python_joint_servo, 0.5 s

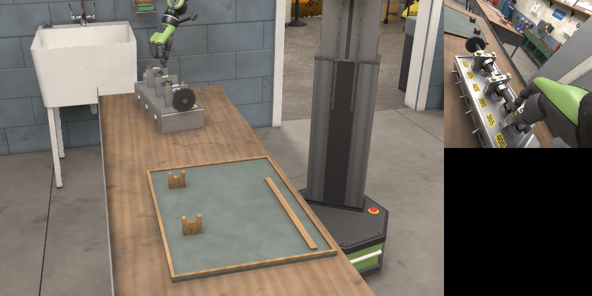R joints -55 97 77 2 112, 385 -615 1019, 1 0 -100, 95 -31 0, 0, tips 8 39 125, 23 56 125, 7 45 70, -11 41 61. Torso joints 889. Base. Camera 2096 211 1562, -85 -30 -43, -33 94 -1
arm.servo_j([-0.967, 1.685, 1.349, 0.034, 1.947])
arm.gripper.move(0.000)
arm.move_thumb(0.008, 0.039, 0.125)
arm.move_index(0.023, 0.056, 0.125)
arm.move_middle(0.007, 0.045, 0.070)
arm.move_ring(-0.011, 0.041, 0.061)
torso.move(0.889)
base.move(0.000, 0.000, 0.000)

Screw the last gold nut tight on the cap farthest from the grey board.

arm.servo_j([-0.966, 1.683, 1.348, 0.036, 1.945])
arm.move_thumb(0.018, 0.045, 0.122)
arm.move_index(0.018, 0.051, 0.123)
arm.move_middle(0.007, 0.045, 0.069)
arm.move_ring(-0.011, 0.042, 0.061)
